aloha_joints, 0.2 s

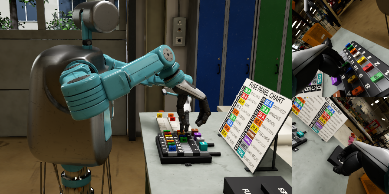R joints 119 84 -94 133 -104 78 -129, 417 -327 245, 0 0 -100, 100 1 0, 27, tips 15 26 124, 21 68 126, 4 68 125. L joints 73 33 -73 99 92 -60 -32, 454 26 96, 1 -9 -100, -1 100 -9, 13, tips 16 -33 124, 23 -61 125, 5 -60 125. Torso joints 317. Base. Camera 219 -1284 559, 6 97 -24, 100 -6 1
[1.279, 0.569, -1.265, 1.721, 1.606, -1.044, -0.563, 0.13, 0.016, -0.033, 0.124, 0.023, -0.061, 0.125, 0.005, -0.060, 0.125, 2.073, 1.457, -1.633, 2.325, -1.810, 1.354, -2.255, 0.28, 0.015, 0.026, 0.124, 0.021, 0.068, 0.126, 0.004, 0.068, 0.125, 0.317, 0.000, 0.000, 0.000]

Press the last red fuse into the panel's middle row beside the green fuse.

[1.241, 0.705, -1.209, 1.755, 1.693, -1.075, -0.682, 0.14, 0.015, -0.032, 0.124, 0.022, -0.062, 0.125, 0.005, -0.061, 0.126, 2.073, 1.458, -1.633, 2.325, -1.810, 1.353, -2.256, 0.28, 0.015, 0.026, 0.124, 0.021, 0.067, 0.126, 0.004, 0.068, 0.125, 0.317, 0.000, 0.000, 0.000]
